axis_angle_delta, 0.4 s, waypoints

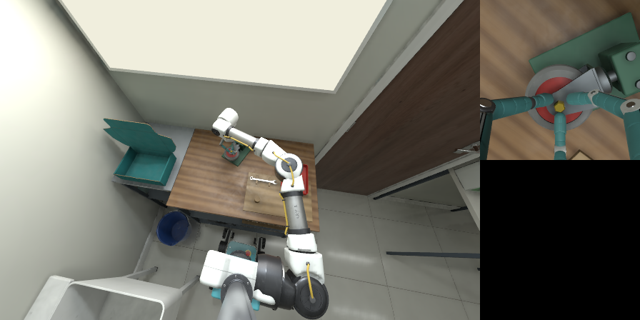R 629 194 101, 0 0 -100, 24 -97 0, 20, tips 0 -16 199, 14 8 199, -14 8 199. Camera 108 13 969, 47 11 -87, 23 -97 0

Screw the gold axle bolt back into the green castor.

position: 0.0 0.0 0.0; rotation: 0.00 0.00 1.00 58.7; gripper: 2.1; thumb: 0.0 -0.1 0.0; index: -0.1 -0.1 0.0; middle: 0.0 -0.1 0.0
